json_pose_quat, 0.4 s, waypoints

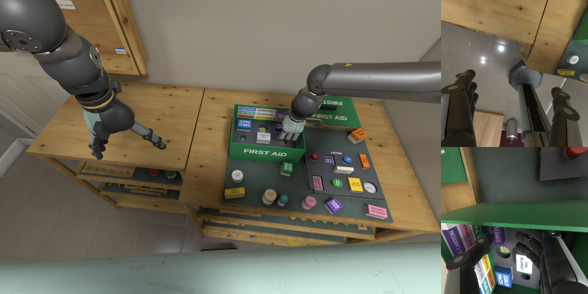R 597 -283 921, 24 -3 -97, -96 14 -24, 35, tips 0 -45 145, 23 8 145, 0 8 145, -23 8 145. L 409 210 1141, 0 0 -100, 0 -100 0, 126, tips 0 76 145, 23 -74 147, 0 -74 147, -23 -74 147. Base. Camera 127 -3 1549, 55 -2 -84, -5 -100 0
{"right": {"position": [0.597, -0.283, 0.921], "rotation": [0.081, -0.651, 0.750, -0.089], "gripper": 0.035, "thumb": [0.000, -0.045, 0.145], "index": [0.023, 0.008, 0.145], "middle": [0.000, 0.008, 0.145], "ring": [-0.023, 0.008, 0.145]}, "left": {"position": [0.409, 0.210, 1.141], "rotation": [0.001, 1.000, 0.000, -0.002], "gripper": 0.126, "thumb": [0.000, 0.076, 0.145], "index": [0.023, -0.074, 0.147], "middle": [0.000, -0.074, 0.147], "ring": [-0.023, -0.074, 0.147]}, "base": [0.000, 0.000, 0.000]}

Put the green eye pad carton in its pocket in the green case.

{"right": {"position": [0.561, -0.272, 0.979], "rotation": [0.051, -0.778, 0.625, -0.037], "gripper": 0.041, "thumb": [0.000, -0.031, 0.144], "index": [0.023, 0.029, 0.147], "middle": [0.000, 0.028, 0.146], "ring": [-0.023, 0.029, 0.146]}, "left": {"position": [0.408, 0.210, 1.142]}}
